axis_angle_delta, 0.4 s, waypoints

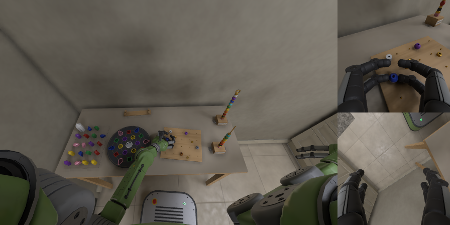R 300 -634 219, 0 0 -100, 51 86 0, 126, tips 18 -74 147, 18 74 147, -18 74 147, -18 -74 147. L 478 24 30, 73 -43 -53, -51 -86 -1, 12, tips 18 15 130, 18 -13 129, -18 -17 131, -18 17 131. Base. Camera 104 2 812, 58 4 -81, 6 -100 0

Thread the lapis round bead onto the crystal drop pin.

right position: 0.0 0.0 0.0
left position: 0.1 0.0 0.4; gripper: 1.5; thumb: 0.0 0.1 0.1; index: 0.0 -0.2 0.1; middle: 0.0 0.3 0.0; ring: 0.0 -0.1 0.0
base: 0.0 0.0 0.0
